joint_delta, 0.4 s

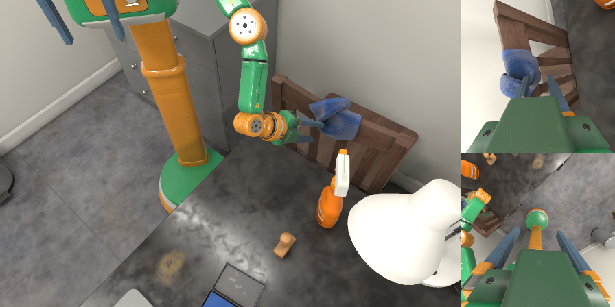R joints 142 -2 -112 62 -34 98 -122, 329 10 1255, 0 0 -100, 0 -100 0, 80. L joints 57 33 -108 47 50 -85 65, 319 443 882, -24 78 -58, 34 -49 -80, 37. Torso joints 914. Camera 825 238 1576, -56 -3 -83, 8 99 -8

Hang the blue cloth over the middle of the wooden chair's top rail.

R501497501494501504499500 L573490484622535388553508 T499
